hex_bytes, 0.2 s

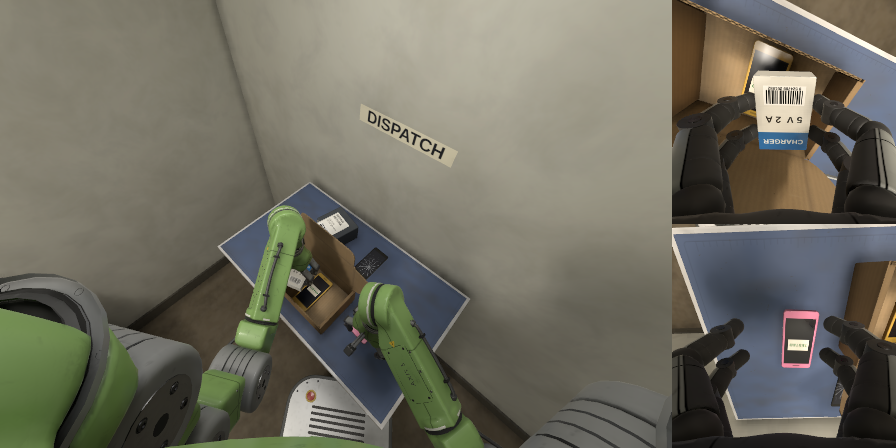R 85 738 164, 0 100 1, -72 -1 70, 78, tips 18 -47 147, 18 47 147, -18 47 147, -18 -47 147. L -113 734 345, 0 100 1, -92 0 40, 50, tips 18 33 146, 18 -33 146, -18 -33 147, -18 33 146. Base. Camera 1623, 0 81 58, 100 0 0

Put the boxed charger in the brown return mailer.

6616AD7FF8008008005FF8008008008008008008008008008008008008406EA8027F57E8AC8B84800800800800800800800800800800800800800800800
